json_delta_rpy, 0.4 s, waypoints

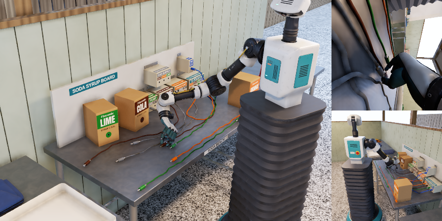R 433 -349 13, 61 27 -74, -38 93 2, 11, tips 14 28 124, 15 65 125, 7 43 75, -10 40 66, -22 39 59. Base. Camera 1304 1121 1053, -46 -77 -44, -86 51 1

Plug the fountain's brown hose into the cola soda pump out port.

{"arm": {"position": {"x": -0.3, "y": 0.2, "z": -1.3}, "rotation": {"roll": 0.1, "pitch": 0.2, "yaw": 0.0}, "grip": 0.00, "thumb": {"thumb_x": 1.4, "thumb_y": 8.7, "thumb_z": 0.4}, "index": {"index_x": 0.8, "index_y": -8.9, "index_z": 1.0}, "middle": {"middle_x": 0.0, "middle_y": -0.1, "middle_z": 0.0}, "ring": {"ring_x": 0.0, "ring_y": 0.0, "ring_z": 0.1}, "little": {"little_x": 0.2, "little_y": 0.0, "little_z": 0.1}}, "base": {"forward": -0.1, "left": 0.0, "turn_left": 0.0}}
